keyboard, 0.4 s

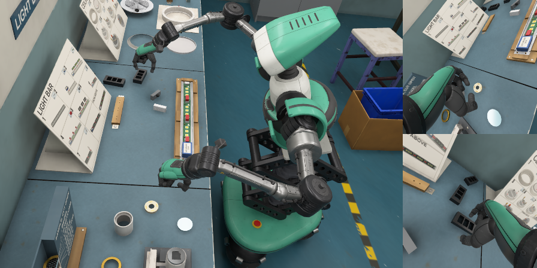R -130 1009 1418, 2 100 0, -99 2 17, 35, tips 15 13 125, 15 81 126, 7 44 74, -10 40 66, -21 39 59. L 31 932 727, 1 100 0, 84 -1 -54, 11, tips 17 -29 106, 18 -65 108, 7 -44 74, -10 -40 66, -21 -39 59. Base. Camera 1852, 8 69 71, 99 -12 0

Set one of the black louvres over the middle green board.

R> a12 f17 w10 e1 L> x1
